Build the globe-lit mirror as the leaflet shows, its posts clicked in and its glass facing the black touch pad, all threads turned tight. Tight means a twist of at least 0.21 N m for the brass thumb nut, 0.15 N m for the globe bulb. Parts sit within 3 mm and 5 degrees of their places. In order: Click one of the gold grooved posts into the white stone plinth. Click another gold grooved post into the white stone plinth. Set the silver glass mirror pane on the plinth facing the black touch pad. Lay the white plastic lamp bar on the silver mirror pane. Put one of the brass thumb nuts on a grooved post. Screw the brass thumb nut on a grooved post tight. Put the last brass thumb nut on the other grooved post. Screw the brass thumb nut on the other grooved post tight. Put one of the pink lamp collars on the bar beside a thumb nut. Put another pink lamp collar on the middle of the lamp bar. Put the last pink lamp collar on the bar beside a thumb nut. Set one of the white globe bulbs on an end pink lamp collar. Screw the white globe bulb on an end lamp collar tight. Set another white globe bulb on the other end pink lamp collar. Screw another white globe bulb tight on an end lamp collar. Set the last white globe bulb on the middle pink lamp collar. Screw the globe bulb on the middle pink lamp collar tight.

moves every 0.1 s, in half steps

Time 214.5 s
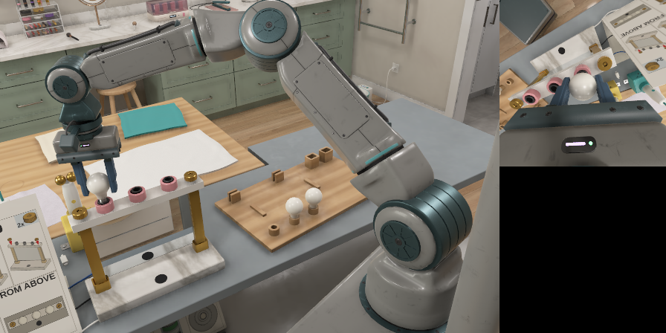C531 R420623438499600499401499485043e507552439

R502510501501588498500
R502508501501558498500
R503508499498544499500
R502508501498540499500e496500498
R502508501501540498500e496502498
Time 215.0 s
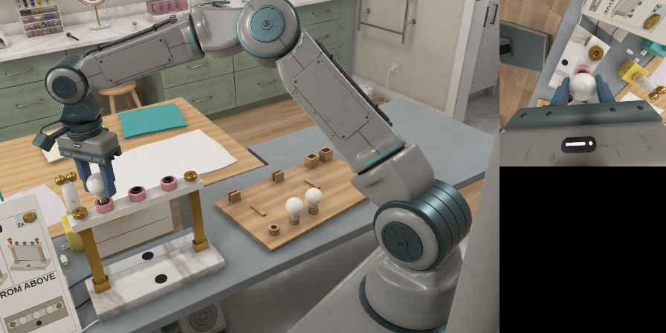C531 R420623438499600499411499545043e507549435

R502508501501546498500e496498494
R502508501498574499500
R502508501498602499500
R502508501501616498500
R502508501501620498500
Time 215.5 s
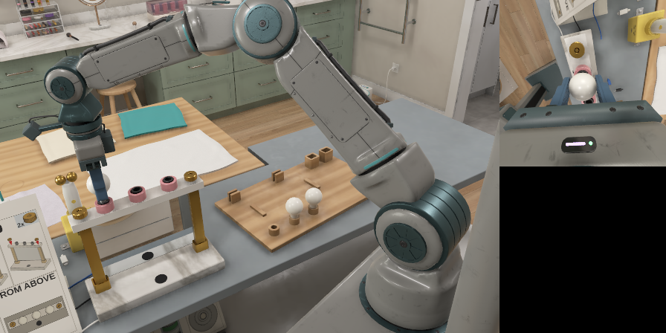C531 R419623438499600500472500596043e506547430

R501508503501620498500
R501508503500620500500
R501508503500620500500
R502508501501614498500
R502508501501588498500e495500487
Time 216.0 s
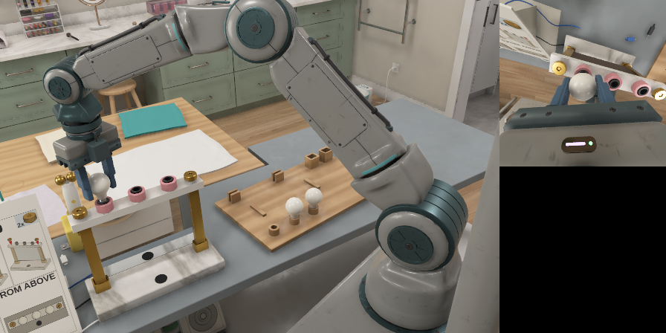C531 R419623438499600500569501572043e504544422

R504508502500558500500e498500495
R503508504500544500500
R503508504501542498500
R504508502501540498500
R503508504501546498500
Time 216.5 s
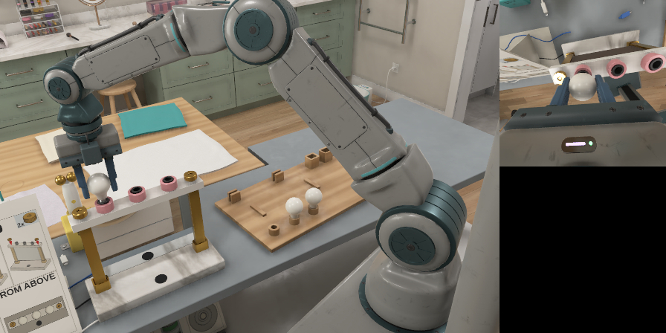C531 R419624438499600500592501539043e503543420

R503508504499572497500
R504508502499596497500
R504508502501584498500
R504508502501558498500
R504508502501544498500
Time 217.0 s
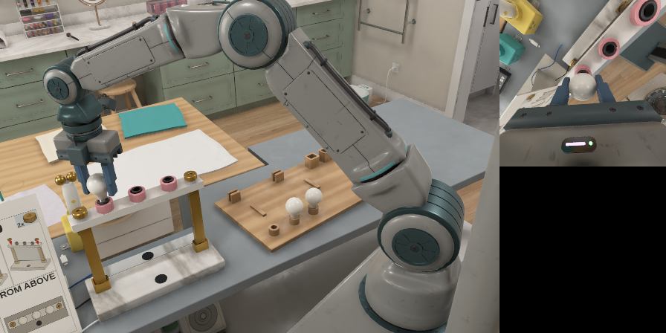C531 R419624438499600500597501475043e502543415

R504508502501542498500
R504508502501540498500
R503508504498546499500
R504508504498572499500
R505508503501594498500
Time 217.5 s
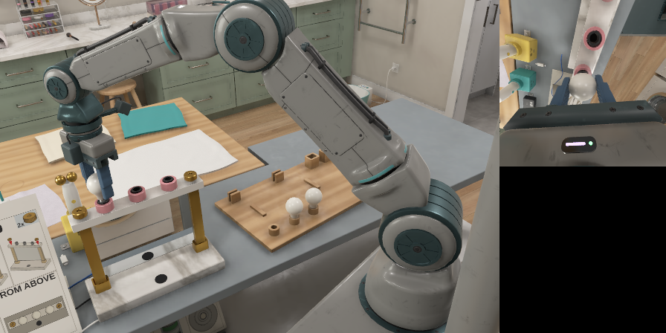C531 R419624438498600499571500430043e501542413

R505508503501568498500
R505508503501528498500
hold
hold
R502500501500500500500
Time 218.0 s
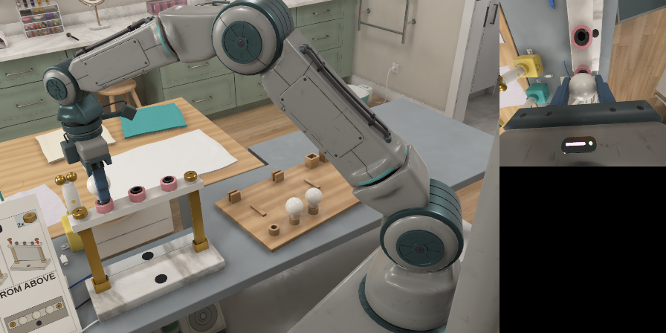C531 R419624438499600500555501416043e500542410

hold
hold
hold
R502500501
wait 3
R502500501500492500510
R504502502499450497509
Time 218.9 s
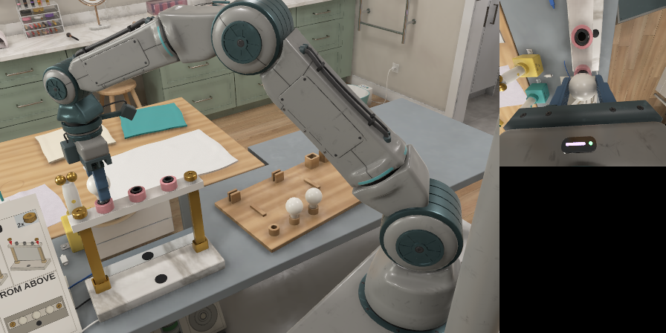C531 R419624438499600500557500418054e500542410

R504506502499406497500
R501506503500384500500
R500502500499380502500
R500498500500380500500
R500498500500380500500
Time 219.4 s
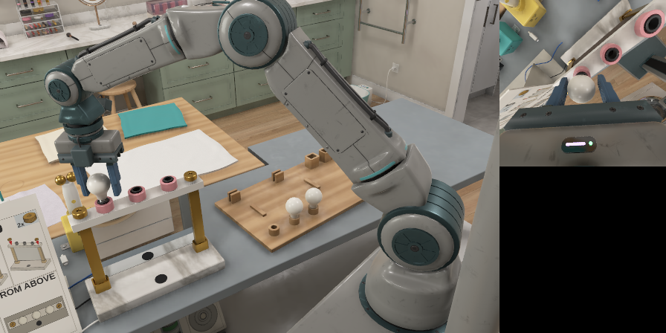C531 R420624438499600500600501503052e502543416

R498500499498380499500
R500500500498380499500
R500500500500380500500
R500500500500380500500e509508531
R500498500500380500500
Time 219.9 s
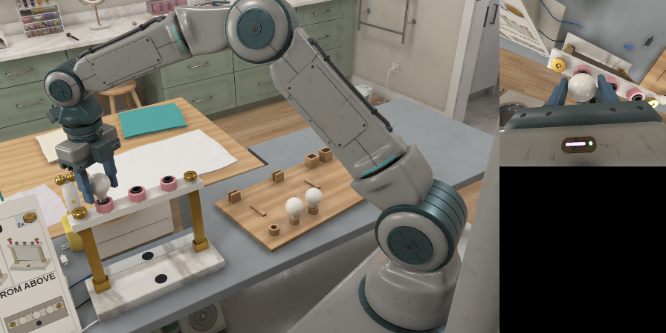C531 R420624438499600500541500591052e504544423

R499498502500380500500
R501498498500380500500
R501500498501380498500
R500500500501380498500
R499500502498380499500e506518534
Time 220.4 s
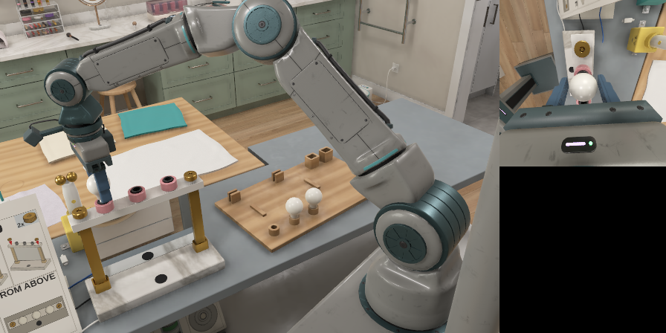C531 R420624438499600501436499577052e506547430

R500500500498380499500
R500500500500380500500
R499498497500380500500
R500500500500382500500
R500500500500382500500e504524533
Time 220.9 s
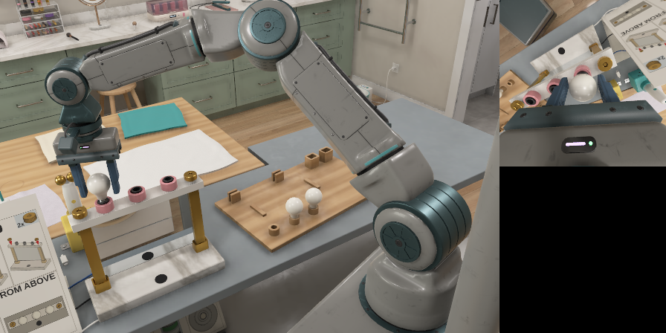C531 R419624438499600500403499477052e507552438

R500500500500396500488
R500500500500478500500
R502500501500568500500
R502500501500612500500
R502502501500622500496
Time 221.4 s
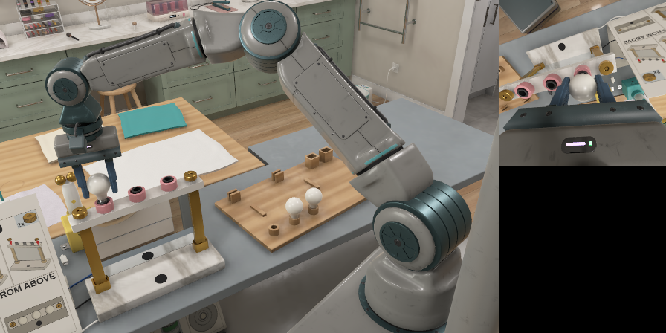C531 R419624438499600500402499480043e507552438

R502504501500622500500
R502506501500620500500
R502506501500620500500e496486476
R501506503500620500500
R504506502500620500500
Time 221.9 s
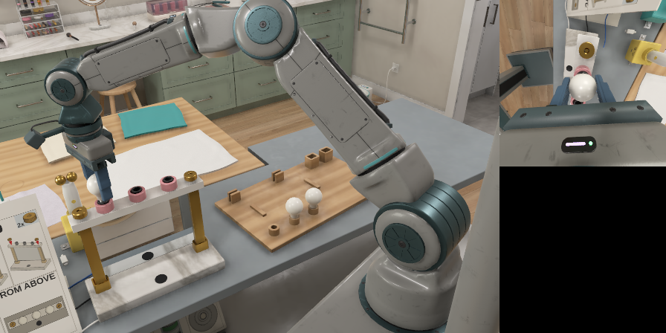C531 R419624438499600500439499579043e506547431

R504506502501622498500
R504506502501622498500
R504506502500620500500
R504506502500620500500
R504506502501620498500e493496479
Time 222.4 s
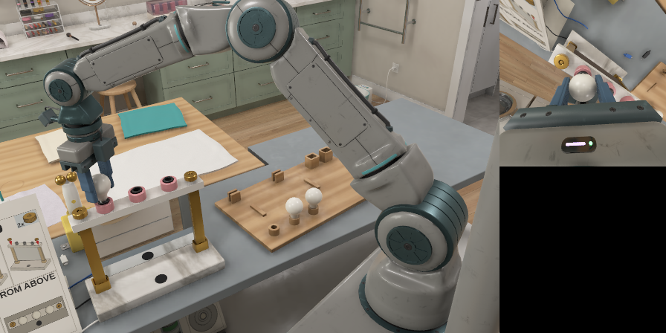C531 R419624438499600500535500594043e504544422

R504506502501620498500
R504506502501620498500
R504506502501622498500
R504506502501622498500
R504506502501620498500
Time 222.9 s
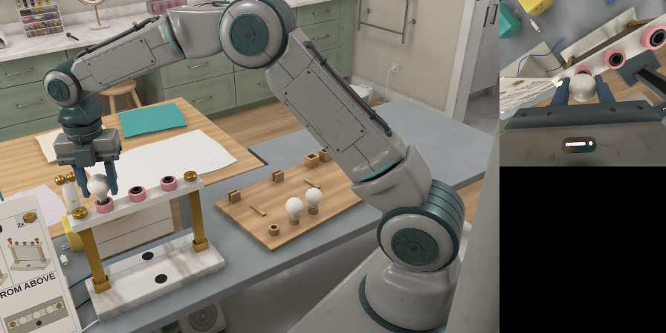C531 R419624438499600499600501498043e502543416

R504506502501620498500
R504506502501620498500
R504506502501620498500
R504506502501620498500e492500480
R504506502500614500500
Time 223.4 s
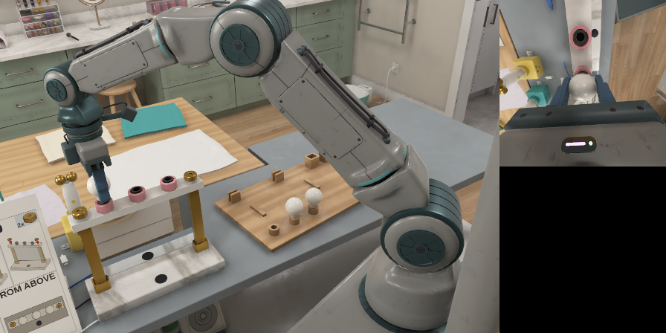C531 R419625438499600499543500410043e499543409

R504504502500572500500
R504504502501526498500
hold
hold
R500500500500500500500
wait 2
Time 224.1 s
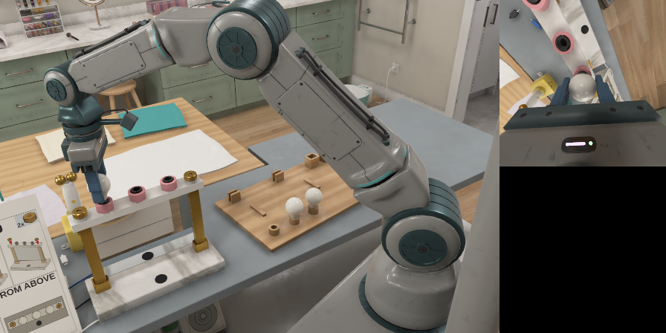C531 R419625438499600499512499401043e499543407

hold
R502502501500450500510
R504504502500400500509
R504504502500380500500
R502500501500380500500
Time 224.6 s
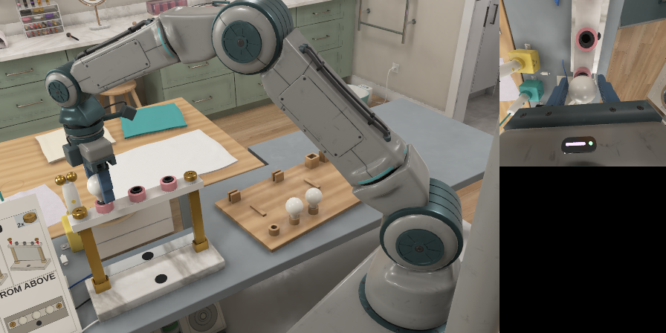C531 R420625438499600500572500431052e500542411

R500498500498380499500
R500500500498382499500
R500500500500382500500
R500498500500380500500
R500498500498380499500
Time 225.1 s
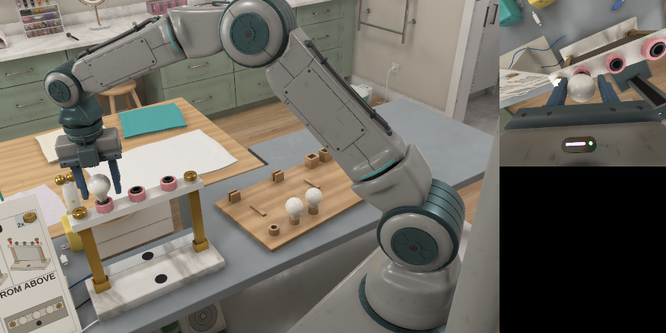C531 R420625438500600500594500534052e502543417

R500500500498382499500e508508533
R500500500500382500500
R500500500500380500500
R500500500498380499500
R500500500498380499500
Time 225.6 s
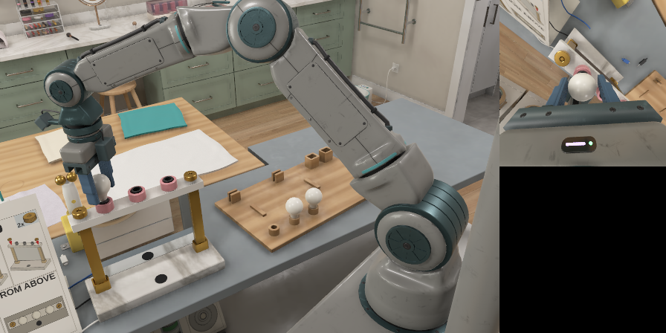C531 R420625438500600500512500599052e504545425

R500498500500382500500
R500498500500382500500
R500500500500380500500
R500500500500380500500e507516535
R500500500500380500500
